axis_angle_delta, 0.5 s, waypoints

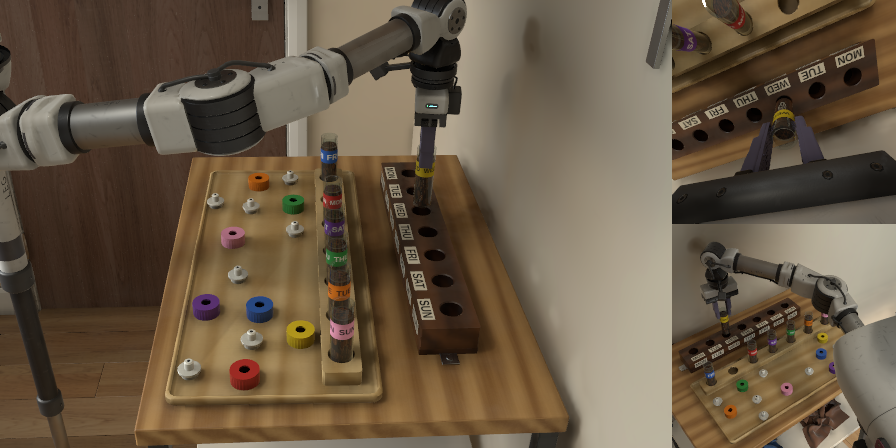R 817 302 148, 0 0 -100, -15 99 0, 29. Base. Camera 939 -804 696, -20 83 -53, 97 25 2

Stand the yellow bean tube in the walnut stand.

position: 0.0 0.1 -2.9; gripper: 2.3
base: 0.0 0.0 0.0
